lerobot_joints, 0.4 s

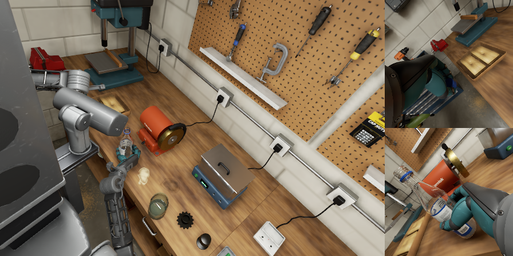R joints 12 3 -55 116 -36 -55 123, 472 153 88, 49 84 -22, 87 -50 0, 57, tips 15 10 124, 21 82 125, 4 83 125, -13 82 121. L joints 151 70 -126 126 83 -113 109, 411 381 255, -1 0 -100, -39 -92 1, 23, tips 16 -27 124, 24 -64 126, 7 -65 125, -10 -43 56. Torso joints 629. Base. Camera -29 -335 1002, 67 26 -70, 56 -79 24
{"right_j1.pos": 11.8, "right_j2.pos": 2.6, "right_j3.pos": -55.1, "right_j4.pos": 115.9, "right_j5.pos": -35.8, "right_j6.pos": -54.7, "right_j7.pos": 123.4, "right_grip.pos": 59, "right_thumb_x.pos": 15.3, "right_thumb_y.pos": 10.3, "right_thumb_z.pos": 124.4, "right_index_x.pos": 20.6, "right_index_y.pos": 81.9, "right_index_z.pos": 125.4, "right_middle_x.pos": 3.6, "right_middle_y.pos": 82.7, "right_middle_z.pos": 125.0, "right_ring_x.pos": -12.6, "right_ring_y.pos": 82.4, "right_ring_z.pos": 121.5, "left_j1.pos": 150.6, "left_j2.pos": 70.2, "left_j3.pos": -125.6, "left_j4.pos": 125.9, "left_j5.pos": 83.3, "left_j6.pos": -113.4, "left_j7.pos": 108.8, "left_grip.pos": 23, "left_thumb_x.pos": 16.3, "left_thumb_y.pos": -27.0, "left_thumb_z.pos": 124.1, "left_index_x.pos": 23.6, "left_index_y.pos": -64.1, "left_index_z.pos": 125.5, "left_middle_x.pos": 7.2, "left_middle_y.pos": -65.0, "left_middle_z.pos": 125.3, "left_ring_x.pos": -9.9, "left_ring_y.pos": -43.1, "left_ring_z.pos": 55.6, "t1.pos": 628.7, "forward.pos": 0.0, "left.pos": 0.0, "turn_left.pos": 0.0}

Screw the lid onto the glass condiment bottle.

{"right_j1.pos": 11.7, "right_j2.pos": 2.6, "right_j3.pos": -55.1, "right_j4.pos": 116.0, "right_j5.pos": -35.8, "right_j6.pos": -54.8, "right_j7.pos": 123.5, "right_grip.pos": 44, "right_thumb_x.pos": 18.1, "right_thumb_y.pos": 49.7, "right_thumb_z.pos": 114.3, "right_index_x.pos": 20.0, "right_index_y.pos": 59.2, "right_index_z.pos": 121.4, "right_middle_x.pos": 3.9, "right_middle_y.pos": 68.9, "right_middle_z.pos": 122.1, "right_ring_x.pos": -12.2, "right_ring_y.pos": 77.2, "right_ring_z.pos": 121.0, "left_j1.pos": 150.0, "left_j2.pos": 68.9, "left_j3.pos": -125.2, "left_j4.pos": 125.6, "left_j5.pos": 84.1, "left_j6.pos": -113.1, "left_j7.pos": 109.8, "left_grip.pos": 7, "left_thumb_x.pos": 19.3, "left_thumb_y.pos": -63.0, "left_thumb_z.pos": 108.1, "left_index_x.pos": 20.4, "left_index_y.pos": -43.1, "left_index_z.pos": 117.5, "left_middle_x.pos": 5.0, "left_middle_y.pos": -47.6, "left_middle_z.pos": 116.9, "left_ring_x.pos": -9.9, "left_ring_y.pos": -43.2, "left_ring_z.pos": 55.6, "t1.pos": 628.8, "forward.pos": 0.0, "left.pos": 0.0, "turn_left.pos": 0.0}
